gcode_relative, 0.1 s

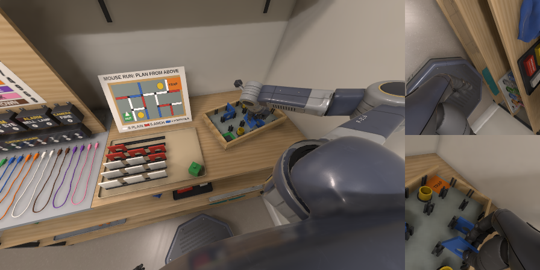R 432 -461 982, 13 1 -99, 5 -100 0, 3, tips 15 35 124, 24 54 126, 6 54 125, -9 40 64, -21 39 57. L 98 250 686, 6 -99 -14, -40 -15 90, 96, tips 15 12 123, 21 -106 124, 4 -106 125, -13 -107 122, -28 -104 102. Base. Head -25 52. Camera 99 -33 1467, 55 -26 -79, -42 -91 0

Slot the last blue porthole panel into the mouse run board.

T1 G91 G1 X1.5 Y-0.4 Z-1.3 A-0.2 B3.5 C0.0 S0.0
